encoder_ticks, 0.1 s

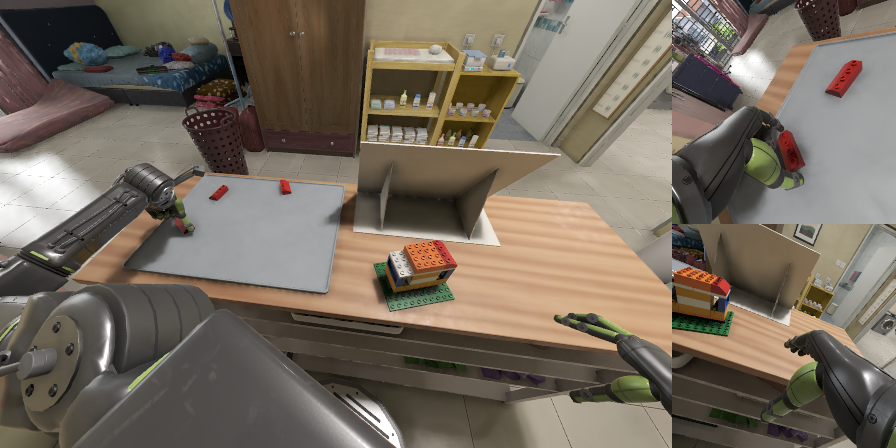R joints -13 57 12 132 -110 53 -166, 390 -240 72, 15 39 -91, 91 31 29, 96, tips 15 -12 123, 21 106 124, 4 106 125, -13 107 122, -28 104 102. L joints 122 124 -117 108 39 -82 71, 221 675 33, 1 0 -100, -14 -99 0, 50, tips 16 -2 125, 15 -92 126, 6 -43 74, -10 -40 66, -21 -39 59. Torso joints 340. Base. Head 33 47. Camera 85 45 509, 57 37 -73, 55 -84 0
1902,2697,2188,3552,797,2650,158,96,15,-12,123,21,106,124,4,106,125,-13,107,122,-28,104,102,3438,3453,714,3279,2492,1111,2855,50,16,-2,125,15,-92,126,6,-43,74,-10,-40,66,-21,-39,59,340,0,0,2048,2427,2582

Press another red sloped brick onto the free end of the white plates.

1902,2698,2188,3552,797,2650,158,96,15,-12,123,21,106,124,4,106,125,-13,107,122,-28,104,102,3438,3454,713,3279,2491,1112,2856,49,16,-4,125,15,-89,126,6,-43,74,-10,-40,66,-21,-39,59,340,0,0,2048,2427,2582
